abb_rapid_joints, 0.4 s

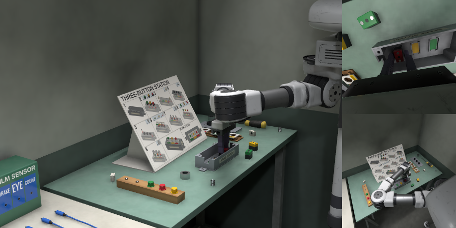R joints -67 90 99 132 96 84 115, 596 7 34, 0 0 -100, 0 100 0, 29. Torso joints 626. Camera -208 1552 675, 54 -80 -28, -83 -56 -1
MoveAbsJ [-66.7,89.9,98.6,131.6,95.7,83.7,114.8], vmax, fine, tool0;
g_MoveTo 28.7;
Set_torso [626.1];

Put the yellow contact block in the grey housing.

MoveAbsJ [-64.0,91.4,92.5,134.5,90.7,87.2,113.0], vmax, fine, tool0;
g_MoveTo 37.7;
Set_torso [635.9];
